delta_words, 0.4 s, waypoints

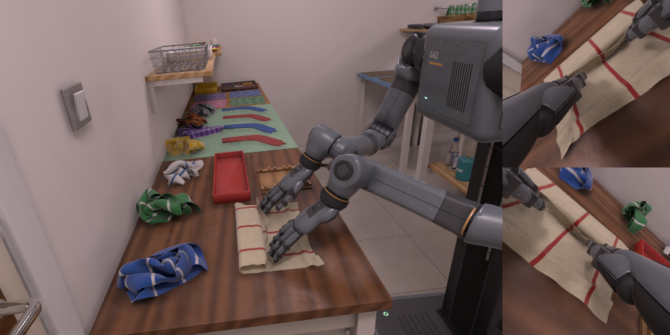R 95 517 833, 12 99 1, -99 12 -7, 28, tips 57 103 74, 33 143 97, 6 153 101, -22 144 97. L 112 517 651, 13 99 1, 99 -13 7, 29, tips 58 -103 74, 33 -143 96, 6 -153 101, -22 -144 97. Base. Camera 1325, -3 41 91, 100 8 0

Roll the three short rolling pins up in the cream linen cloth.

R right 3 open 1i500499501r500499501 L right 3 tipaway 0 open 1t501500500i500501501m500500500r500500500
